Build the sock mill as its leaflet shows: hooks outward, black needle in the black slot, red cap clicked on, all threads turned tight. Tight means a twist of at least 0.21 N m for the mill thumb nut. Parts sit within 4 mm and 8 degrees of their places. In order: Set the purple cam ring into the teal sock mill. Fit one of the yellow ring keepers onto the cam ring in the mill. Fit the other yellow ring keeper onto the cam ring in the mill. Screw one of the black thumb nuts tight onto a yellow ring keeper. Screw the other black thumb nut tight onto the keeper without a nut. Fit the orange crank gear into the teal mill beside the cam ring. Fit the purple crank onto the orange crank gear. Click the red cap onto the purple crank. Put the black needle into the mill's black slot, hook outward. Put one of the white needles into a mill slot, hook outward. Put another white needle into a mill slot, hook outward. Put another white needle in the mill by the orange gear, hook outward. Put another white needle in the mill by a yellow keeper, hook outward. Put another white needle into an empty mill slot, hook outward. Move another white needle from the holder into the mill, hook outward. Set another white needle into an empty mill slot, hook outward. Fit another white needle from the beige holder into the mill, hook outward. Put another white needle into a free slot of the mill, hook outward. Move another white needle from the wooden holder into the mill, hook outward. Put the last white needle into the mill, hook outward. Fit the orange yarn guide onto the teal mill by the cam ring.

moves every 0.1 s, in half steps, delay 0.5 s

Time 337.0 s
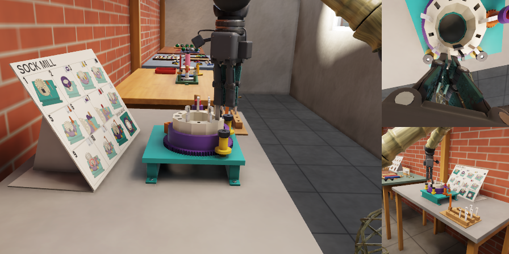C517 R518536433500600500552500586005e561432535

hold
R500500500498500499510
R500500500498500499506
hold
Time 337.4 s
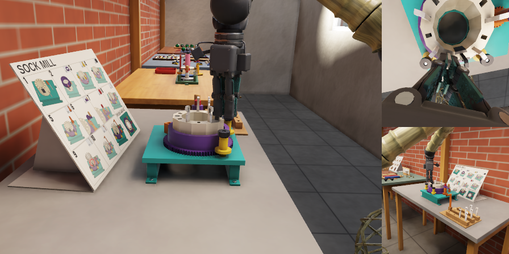C517 R518542433500600500552500586005e559434535

hold
hold
hold
hold
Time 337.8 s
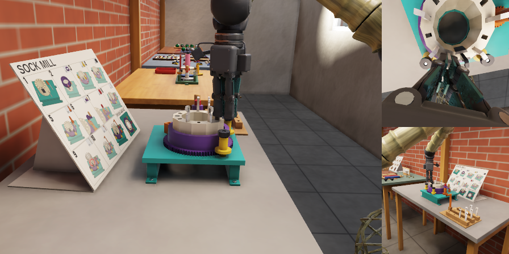C517 R518542433500600499552501586016e559434535

hold
R501486498
R500472500
R500458500
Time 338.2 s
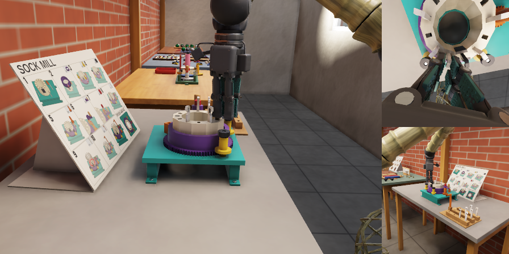C517 R518542433500600499552501586012e559435535

R500450504
R499446530502508501500
R499450559502518501503e545488551
R501464591500526500500e554498575
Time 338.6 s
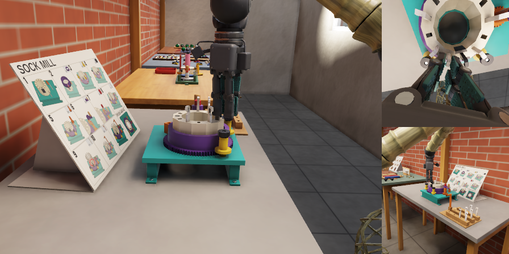C517 R518539433501600499552501586012e560433536

R500482613501532498503e562504586
R500496622501534498500e564510585
R499504619500534500500e565516583
R501510620500534500500e564520578
